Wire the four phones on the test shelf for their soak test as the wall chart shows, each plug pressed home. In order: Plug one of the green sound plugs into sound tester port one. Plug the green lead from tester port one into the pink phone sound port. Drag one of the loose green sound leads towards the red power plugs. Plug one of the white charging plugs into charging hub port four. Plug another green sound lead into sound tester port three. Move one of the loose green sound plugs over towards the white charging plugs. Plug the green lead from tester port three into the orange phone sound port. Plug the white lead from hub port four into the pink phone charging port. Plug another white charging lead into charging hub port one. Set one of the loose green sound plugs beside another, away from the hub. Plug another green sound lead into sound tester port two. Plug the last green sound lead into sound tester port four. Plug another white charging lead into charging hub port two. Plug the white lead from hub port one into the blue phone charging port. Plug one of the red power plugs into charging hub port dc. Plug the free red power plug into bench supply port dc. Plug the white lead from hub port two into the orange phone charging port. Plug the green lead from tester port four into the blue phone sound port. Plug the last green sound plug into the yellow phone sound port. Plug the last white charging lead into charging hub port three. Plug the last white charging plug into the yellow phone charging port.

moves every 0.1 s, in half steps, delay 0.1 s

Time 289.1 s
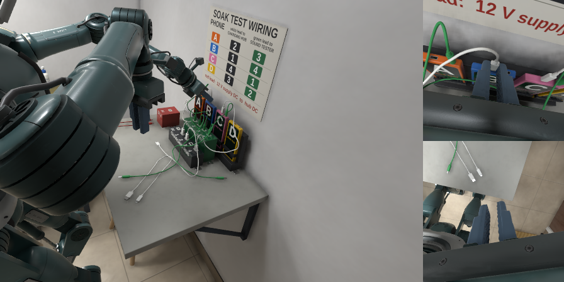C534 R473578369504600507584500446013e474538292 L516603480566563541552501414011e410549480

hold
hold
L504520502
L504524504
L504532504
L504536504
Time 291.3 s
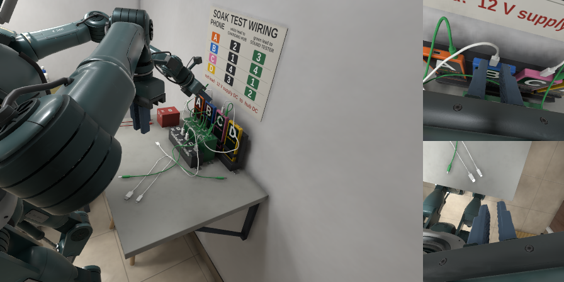C534 R473578369504600507584500446013e474538292 L512601478565564540552501415019e408548481

L419494491479454524500e493466491
L419522507471430529500
L422540515467420528500
L421548519463418524500
L419550521460418516500
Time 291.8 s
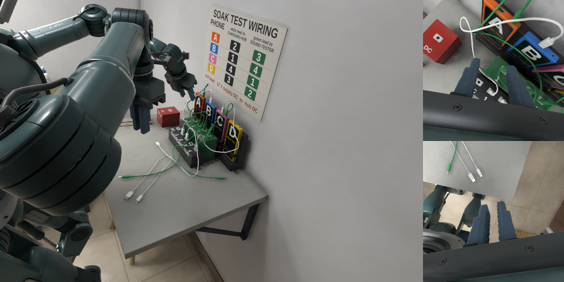C534 R473578369504600507584500446013e474538292 L491604479524585547589499455040e407543479

L419550525461418510500
L423550525459420503500
L425550524460422497500
L425548522463422490500
L427546520464420484500e411526560
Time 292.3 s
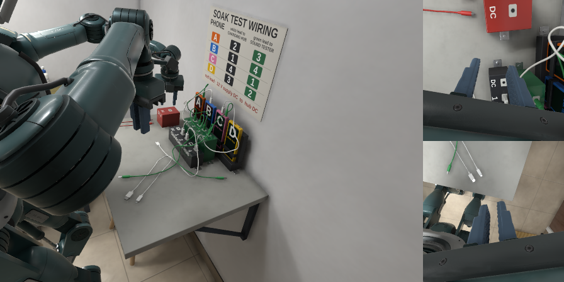C534 R473578369504600507584500446013e474538292 L470618486496599517596499529040e400551489

L429544520466420480500
L433542521470422477500
L435542519475420471500
L439542519480418465500
L446538518484418462500
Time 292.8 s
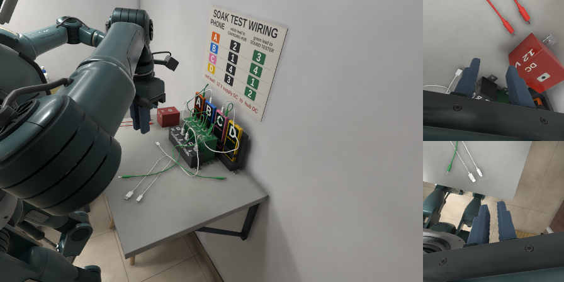C534 R473578369504600507584500446013e474538292 L451630491518598492548498588040e371560503

L454538515490418463500
L464536512496422463500
Re500500498 L475532509500426464500e432546492
L485528508504430468500e461556492
L493528509509438473500
